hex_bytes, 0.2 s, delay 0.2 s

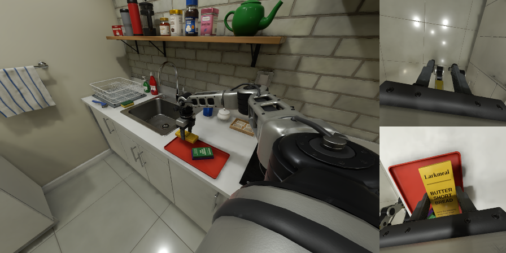R -18 452 551, 0 100 0, 56 0 83, 54. L -379 340 -8, -1 99 13, 67 -9 73, 40. Base. Head -47 36. Camera 1333, 0 58 81, 100 0 0

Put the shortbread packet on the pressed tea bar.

6036D27F28088044E59BE800800800800800800A21800800800800800
